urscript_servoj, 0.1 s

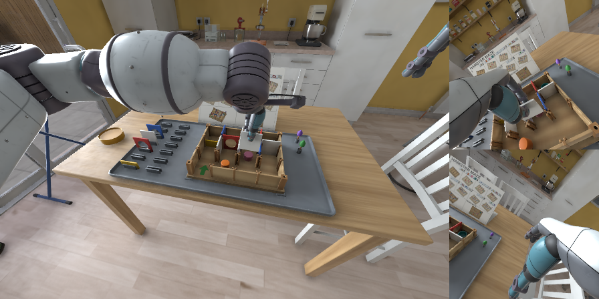R joints 127 67 -56 113 -102 95 -138, 693 -350 367, 0 0 -100, 100 0 0, 119, tips 21 -14 152, 30 130 154, 6 130 155. L joints 132 38 -88 125 56 -89 87, 684 17 172, 6 0 -100, -100 0 -6, 0, tips 21 -48 152, 30 -68 154, 6 -70 153. Torso joints 273. Base. Head 12 42. Camera 262 17 478, 73 15 -67, 21 -98 0
servoj([2.2205, 1.1670, -0.9803, 1.9800, -1.7886, 1.6599, -2.4102]) # right
rq_move(0) # right
set_thumb([0.021, -0.014, 0.152]) # right
set_index([0.030, 0.130, 0.154]) # right
set_middle([0.006, 0.130, 0.155]) # right
servoj([2.3012, 0.6640, -1.5368, 2.1835, 0.9768, -1.5607, 1.5164]) # left
rq_move(254) # left
set_thumb([0.021, -0.048, 0.152]) # left
set_index([0.030, -0.068, 0.154]) # left
set_middle([0.006, -0.070, 0.153]) # left
set_torso([0.273])
set_base([0.000, 0.000, 0.0000])
set_head([0.2094, 0.7341])

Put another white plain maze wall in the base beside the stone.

servoj([2.3008, 0.6640, -1.5359, 2.1827, 0.9782, -1.5593, 1.5148]) # left
rq_move(255) # left
set_thumb([0.023, -0.061, 0.147]) # left
set_index([0.030, -0.059, 0.150]) # left
set_middle([0.006, -0.066, 0.151]) # left
set_base([0.000, 0.000, -0.0003])
